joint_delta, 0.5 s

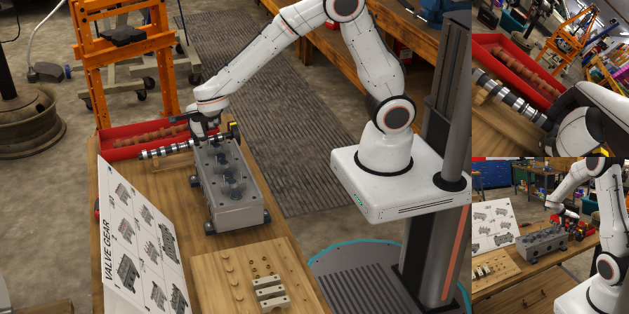R joints 9 20 111 -72 65 93, 564 -237 55, -5 -10 -99, 6 -99 10, 18, tips 22 45 176, 34 83 177, 9 87 177, -15 60 80, -31 59 72. Torso joints 472. Base. Camera 758 1172 958, -17 -81 -56, -97 24 -5

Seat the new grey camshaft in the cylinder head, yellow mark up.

R498481492507519470484t501525492i498490496m499490495r500500500l501500500 B500500500
